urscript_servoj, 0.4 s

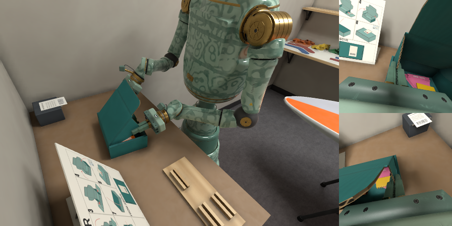R joints 15 9 -38 105 15 -88 63, 479 -77 910, 67 6 -74, 8 -100 -1, 2. L joints 3 16 -44 96 -52 -59 105, 468 139 893, 97 11 -22, 12 -99 3, 2. Torso joints 423. Base. Camera 585 665 1422, -36 -69 -62, -91 40 8
servoj([0.2540, 0.1555, -0.6716, 1.8378, 0.2644, -1.5287, 1.0971]) # right
rq_move(250) # right
servoj([0.0479, 0.2838, -0.7700, 1.6735, -0.9051, -1.0247, 1.8299]) # left
rq_move(250) # left
set_torso([0.423])
set_base([0.000, 0.000, 0.0000])

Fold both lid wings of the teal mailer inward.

servoj([0.2158, 0.1455, -0.6551, 1.9237, 0.2837, -1.6133, 1.0964]) # right
rq_move(197) # right
servoj([0.0480, 0.2827, -0.7688, 1.6752, -0.9024, -1.0265, 1.8269]) # left
rq_move(255) # left
set_base([0.000, 0.000, -0.0003])
